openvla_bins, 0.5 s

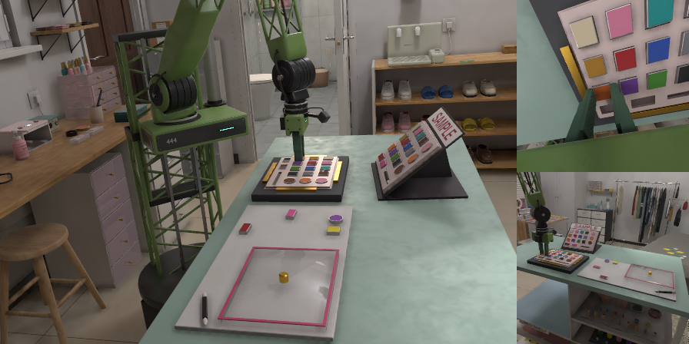R 117 -34 1423, 10 93 34, -22 36 -91, 25. Base. Camera 495, -10 -93 -34

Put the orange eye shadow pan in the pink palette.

128 128 128 128 128 128 97 128 128 128
